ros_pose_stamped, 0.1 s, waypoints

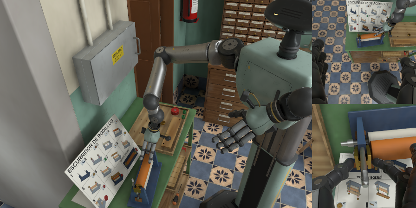R 472 -337 156, 17 -9 -98, 70 71 5, 31, tips 0 -27 145, 23 82 143, 0 22 146, -23 83 143. L 415 89 621, 40 -62 -68, -85 -53 -2, 126, tips 0 76 145, 23 -74 147, 0 -74 147, -23 -74 147. Base. Camera 890 467 1195, -39 -67 -63, -85 53 -3
right_pose: {position: {x: 0.4719, y: -0.3375, z: 0.1556}, orientation: {x: 0.378, y: 0.921, z: -0.010, w: 0.097}}
right_gripper: {position: 0.0308}
right_thumb: {thumb_x: 0.0000, thumb_y: -0.0266, thumb_z: 0.1447}
right_index: {index_x: 0.0230, index_y: 0.0819, index_z: 0.1434}
right_middle: {middle_x: 0.0000, middle_y: 0.0219, middle_z: 0.1456}
right_ring: {ring_x: -0.0230, ring_y: 0.0828, ring_z: 0.1432}
left_pose: {position: {x: 0.4146, y: 0.0892, z: 0.6212}, orientation: {x: 0.800, y: -0.446, z: 0.356, w: 0.186}}
left_gripper: {position: 0.1261}
left_thumb: {thumb_x: 0.0000, thumb_y: 0.0758, thumb_z: 0.1449}
left_index: {index_x: 0.0230, index_y: -0.0741, index_z: 0.1465}
left_middle: {middle_x: 0.0000, middle_y: -0.0741, middle_z: 0.1465}
left_ring: {ring_x: -0.0230, ring_y: -0.0741, ring_z: 0.1465}
base: {forward: 0.0000, left: 0.0000, turn_left: 0.000}

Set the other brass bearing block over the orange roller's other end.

right_pose: {position: {x: 0.4716, y: -0.3373, z: 0.1562}, orientation: {x: 0.378, y: 0.920, z: -0.004, w: 0.101}}
right_gripper: {position: 0.0426}
right_thumb: {thumb_x: 0.0000, thumb_y: -0.0287, thumb_z: 0.1447}
right_index: {index_x: 0.0230, index_y: 0.0966, index_z: 0.1343}
right_middle: {middle_x: 0.0000, middle_y: 0.0319, middle_z: 0.1466}
right_ring: {ring_x: -0.0230, ring_y: 0.0959, ring_z: 0.1350}
left_pose: {position: {x: 0.4142, y: 0.0895, z: 0.6204}, orientation: {x: 0.799, y: -0.446, z: 0.357, w: 0.186}}
base: {forward: 0.0000, left: 0.0001, turn_left: 0.000}
